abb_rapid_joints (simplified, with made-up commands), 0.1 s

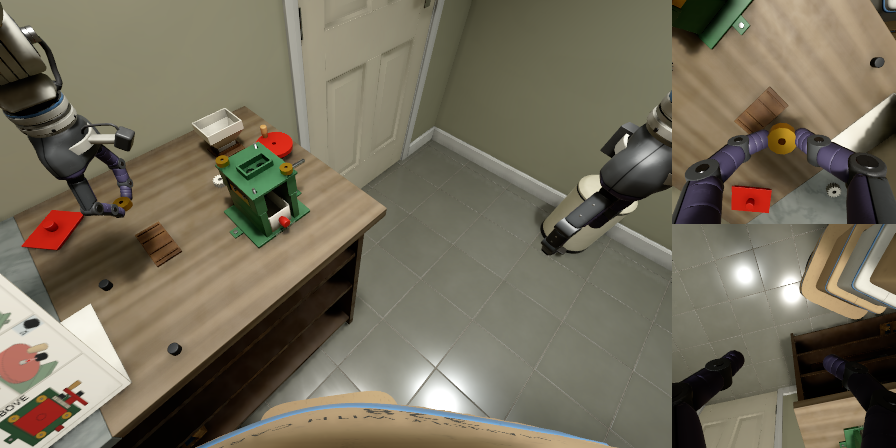R joints 149 53 -127 136 -76 31 55, 270 -334 256, 0 0 -100, -35 94 0, 69, tips 0 -43 146, 0 42 147. L joints 117 28 -121 83 -75 25 138, 449 294 196, 0 0 -100, -100 7 0, 17, tips 0 15 145, 0 -18 146. Torso joints 590. Base. Camera 88 -7 571, 59 -8 -80, -13 -99 0
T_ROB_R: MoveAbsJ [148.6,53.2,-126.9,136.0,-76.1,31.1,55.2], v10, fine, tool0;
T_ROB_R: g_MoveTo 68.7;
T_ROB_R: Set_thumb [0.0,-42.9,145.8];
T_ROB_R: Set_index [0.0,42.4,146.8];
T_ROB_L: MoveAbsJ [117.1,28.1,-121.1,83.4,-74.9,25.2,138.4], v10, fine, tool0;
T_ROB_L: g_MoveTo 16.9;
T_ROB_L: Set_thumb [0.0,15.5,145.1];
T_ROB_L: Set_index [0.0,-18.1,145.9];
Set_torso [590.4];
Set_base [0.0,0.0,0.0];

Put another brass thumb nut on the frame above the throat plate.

T_ROB_R: MoveAbsJ [148.6,53.1,-126.8,136.1,-76.0,31.2,55.4], v300, fine, tool0;
T_ROB_R: g_MoveTo 68.5;
T_ROB_R: Set_index [0.0,42.1,146.8];
T_ROB_L: MoveAbsJ [117.2,28.3,-121.2,83.5,-74.9,25.2,138.3], v150, fine, tool0;
T_ROB_L: g_MoveTo 2.3;
T_ROB_L: Set_thumb [0.0,-13.7,128.2];
T_ROB_L: Set_index [0.0,25.0,118.9];
Set_base [27.2,-41.1,2.4];
